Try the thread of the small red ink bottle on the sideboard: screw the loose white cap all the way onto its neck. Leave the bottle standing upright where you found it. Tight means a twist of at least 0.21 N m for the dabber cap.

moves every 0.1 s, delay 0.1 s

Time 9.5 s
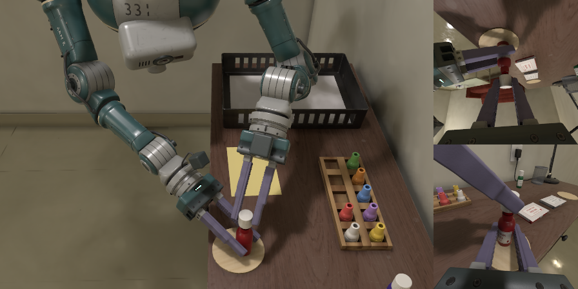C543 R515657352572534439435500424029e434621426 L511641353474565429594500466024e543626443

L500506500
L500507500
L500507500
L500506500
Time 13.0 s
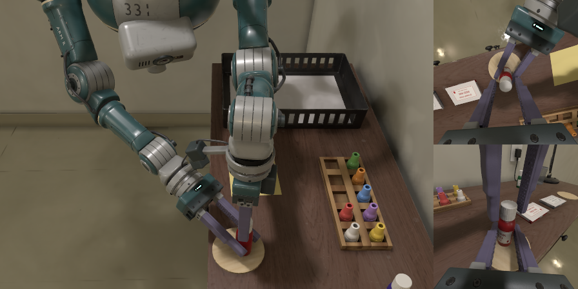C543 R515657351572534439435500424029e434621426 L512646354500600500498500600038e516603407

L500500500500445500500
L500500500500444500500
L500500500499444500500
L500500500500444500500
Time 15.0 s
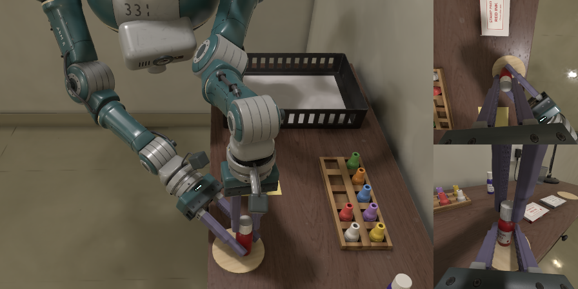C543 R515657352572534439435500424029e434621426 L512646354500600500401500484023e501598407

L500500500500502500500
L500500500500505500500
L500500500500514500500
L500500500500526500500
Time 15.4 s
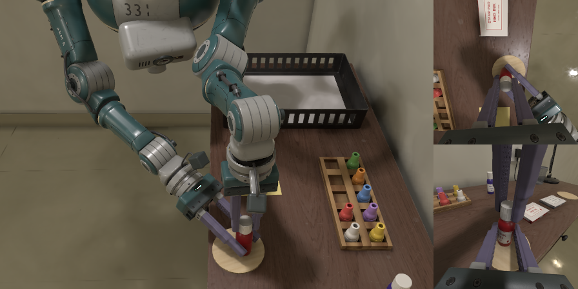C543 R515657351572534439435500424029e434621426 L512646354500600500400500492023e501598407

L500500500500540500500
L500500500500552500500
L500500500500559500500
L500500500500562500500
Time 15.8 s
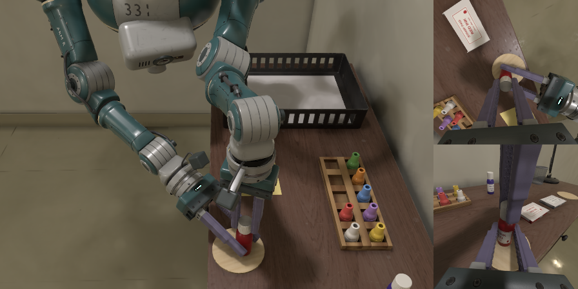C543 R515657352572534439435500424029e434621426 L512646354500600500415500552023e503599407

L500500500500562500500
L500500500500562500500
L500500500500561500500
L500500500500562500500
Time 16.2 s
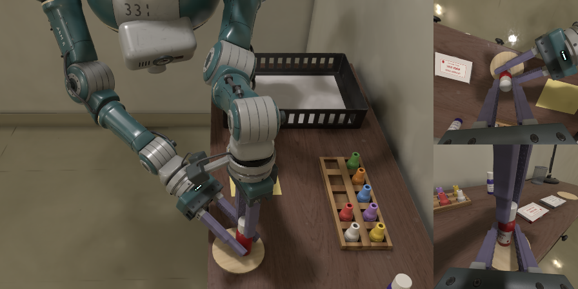C543 R515657352572534439435500424029e434621426 L512646354500600500480500598023e506601407

L500500500500562500500
L500500500500561500500
L500500500499561500500
L500500500499562500500
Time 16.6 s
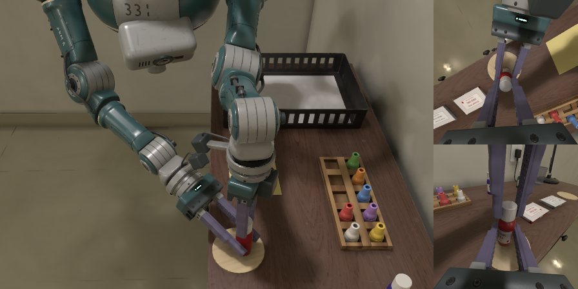C543 R515657352572534439435500424029e434621426 L512646354500600500558500582023e509602407

L500500500500562500500
L500500499500562500500
L500500499500562500500
L500500500500562500500
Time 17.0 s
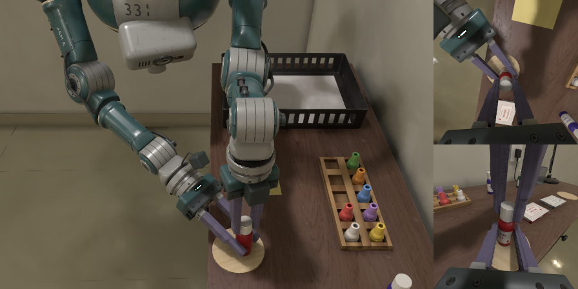C543 R515657351572534439435500424029e434621426 L512647354500600500599500514023e513603407

L500500500500562500500
L500500500500561500500
L500500500500561500500
L500500500500562500500
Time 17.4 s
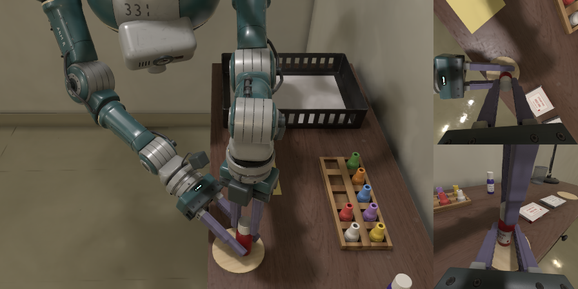C543 R515657352572534439435500424029e434621426 L512647354500600500577500436023e517602407

L500500500500561500500
R500500500 L500500500500562500500
L500500500500562500500
L500500500500562500500
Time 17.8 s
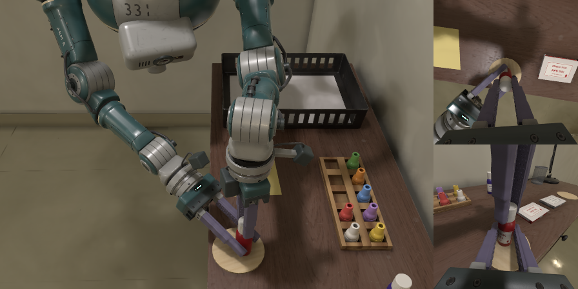C543 R515657352572534439435500424029e434621426 L512647354501600500506500400023e520602407

L500500500500562500500
L500500500500561500500
L500500500500561500500
L500500500500561500500
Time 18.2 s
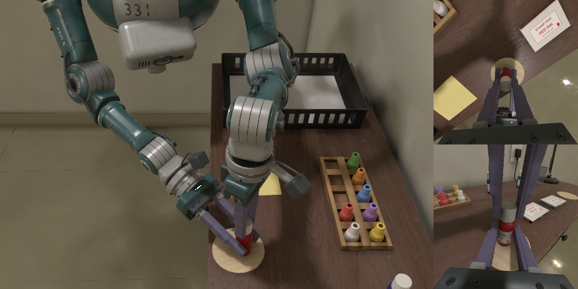C543 R515657352572534439435500424029e434621426 L512647354501600500431500428023e524601407

L500500500500557500500
L500500499500553500500
L501500500500543500500e509493498
L500500499500534500500e511490498
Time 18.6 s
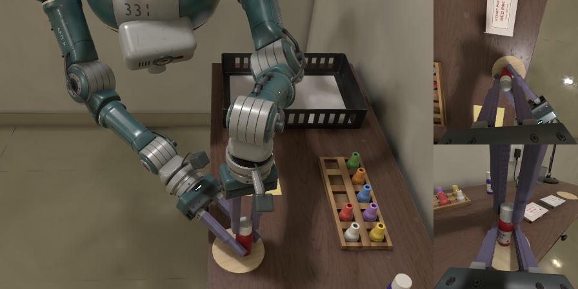C543 R515657351571534439435500424029e435621426 L512647354500600500401500488023e527599406

L500500500500525500500
L500500500500519500500e507492498
L500500501500513500500
L500500500500509500500
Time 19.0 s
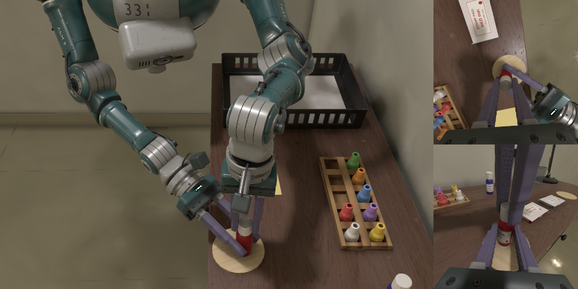C543 R515657351571534438434500424029e435621426 L512647354500600499401500514023e530596406

Le502496498
hold
hold
hold
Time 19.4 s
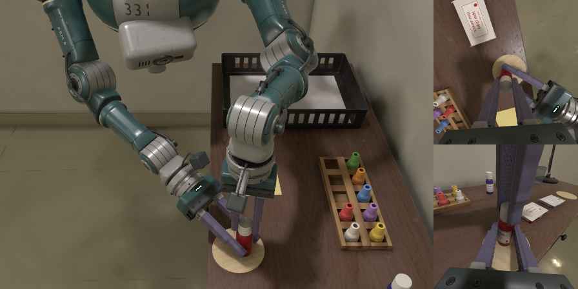C543 R515657351571534438434500424028e435621426 L512647354500600500402500518023e531595406

R500500502500499500516 L500500501500501500517
hold
hold
L500500500
hold
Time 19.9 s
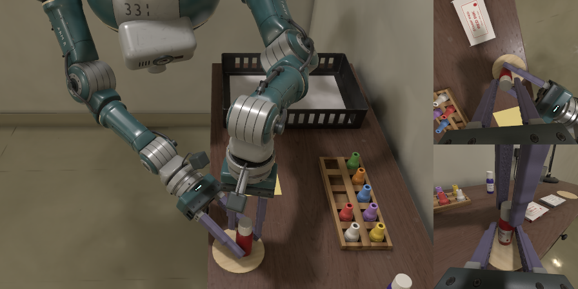C543 R515658352571534439435500424044e434621426 L512647354500600500402500518040e531595406

hold
R499499501500499500508 L500499500499500500514
R494497505 L500495501494500501500e517504508
R488494510500500500505 L501492504488500502517e531508514
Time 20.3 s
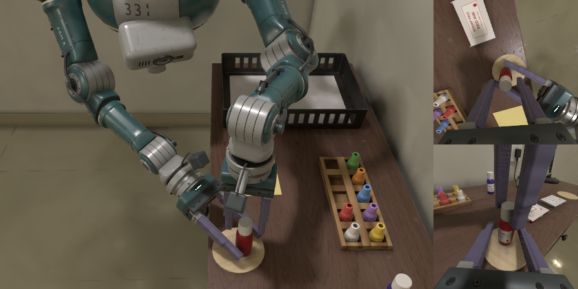C543 R515657352572534439436500424052e433622426 L512647354500600499402501519053e533595407

R481491517 L502489508484500503500e541508521
R476487521500501500505 L502488511482500504509e543506525
R472484523 L502486513481501505500e541505528
R472483523500500500505 L502485516480501504500e537507531
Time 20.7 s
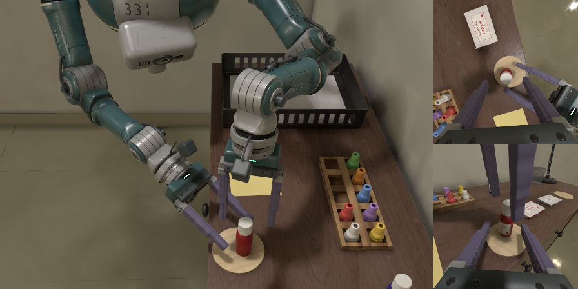C543 R507653358571534439435500424062e425630437 L512642357496597477402501518072e549598416

R474484522 L503483518480500504500
R478485519500500500505 L502484519481500504500
R484488515 L502486518484501504500
R489491509 L502489515488501503500
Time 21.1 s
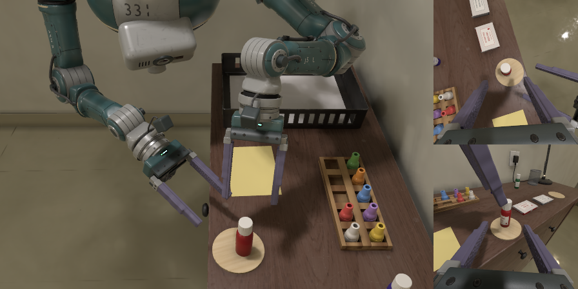C543 R497647367571535439435500424072e416633444 L514636364491587452402500518072e561599428

R494495504 L501494508
L500498502498500500500
hold
L500500500
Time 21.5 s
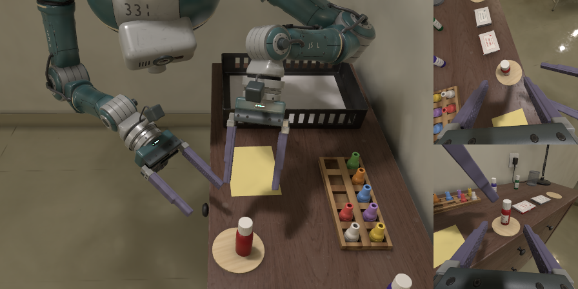C543 R495645368571535439435500424072e415633445 L514634367490583445402500519072e564599432

hold
hold
hold
hold
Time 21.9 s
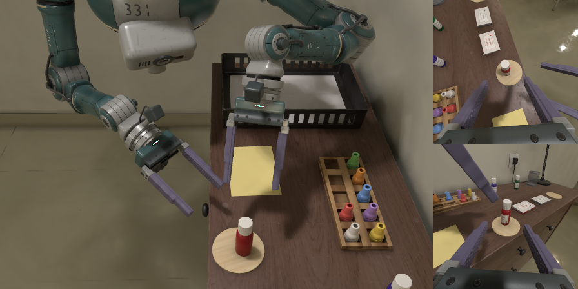C543 R495645368571534439435500424072e415633445 L514634367490583445402500519072e564599432

hold
hold
hold
hold
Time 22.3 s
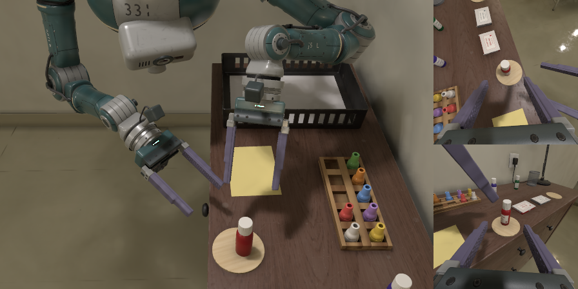C543 R495645368571534439435500424072e415633445 L514634367490583445402500519072e564599432

done
